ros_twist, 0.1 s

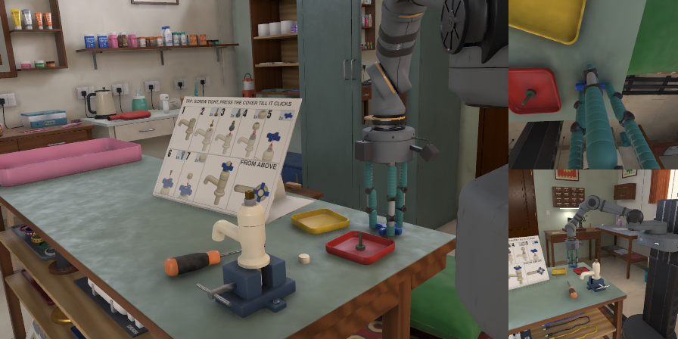R 536 -342 15, -1 0 -100, 71 -71 -1, 44. Base. Camera 24 435 365, 75 -62 -24, -65 -76 -6

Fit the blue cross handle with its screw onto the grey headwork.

twist: {linear: {x: 0.000, y: 0.000, z: 0.030}, angular: {x: 0.00, y: 0.00, z: 0.00}}
gripper: {position: 0.035}
cmd_vel: {linear: {x: 0.000, y: 0.000}, angular: {z: 0.00}}
